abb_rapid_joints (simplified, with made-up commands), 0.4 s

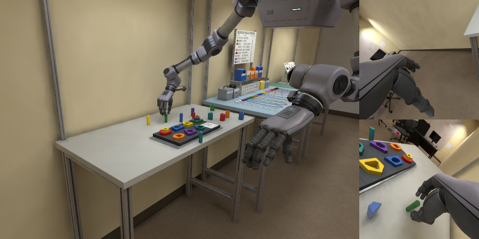R joints -2 47 44 108 -55 -99, 292 -597 913, 6 3 -100, 84 54 7, 40, tips 15 19 124, 23 74 125, 5 74 125, -11 40 66, -27 38 59. L joints -3 20 105 22 -58 -7, 493 357 1074, 12 3 -99, -98 18 -11, 96, tips 15 12 123, 26 -105 124, 5 -106 125, -16 -106 122, -40 -102 103. Torso joints 726. Base. Camera 942 713 1340, -47 -83 -31, -87 49 2
T_ROB_R: MoveAbsJ [-2.5,47.4,43.9,108.3,-54.8,-99.3], v10, fine, tool0;
T_ROB_R: g_MoveTo 39.6;
T_ROB_R: Set_thumb [14.9,19.3,124.0];
T_ROB_R: Set_index [22.9,73.9,125.3];
T_ROB_R: Set_middle [5.0,73.9,125.0];
T_ROB_R: Set_ring [-11.3,40.2,65.6];
T_ROB_R: Set_little [-27.0,37.5,59.5];
T_ROB_L: MoveAbsJ [-2.5,20.0,105.1,22.0,-58.1,-6.7], v10, fine, tool0;
T_ROB_L: g_MoveTo 96.0;
T_ROB_L: Set_thumb [15.0,12.0,123.1];
T_ROB_L: Set_index [25.9,-105.4,124.4];
T_ROB_L: Set_middle [5.0,-106.2,125.3];
T_ROB_L: Set_ring [-16.1,-106.4,121.7];
T_ROB_L: Set_little [-39.7,-102.0,103.2];
Set_torso [725.8];
Set_base [0.0,0.0,0.0];

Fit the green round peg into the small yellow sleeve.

T_ROB_R: MoveAbsJ [-2.1,47.1,43.2,108.1,-54.8,-99.6], v10, fine, tool0;
T_ROB_R: g_MoveTo 36.1;
T_ROB_R: Set_thumb [15.2,22.1,124.8];
T_ROB_R: Set_index [22.7,71.9,125.2];
T_ROB_R: Set_middle [5.0,71.6,125.3];
T_ROB_R: Set_ring [-11.5,40.2,65.8];
T_ROB_R: Set_little [-27.0,37.5,59.7];
T_ROB_L: MoveAbsJ [-2.5,20.0,105.1,22.1,-58.1,-6.7], v10, fine, tool0;
Set_base [0.2,-0.1,0.0];
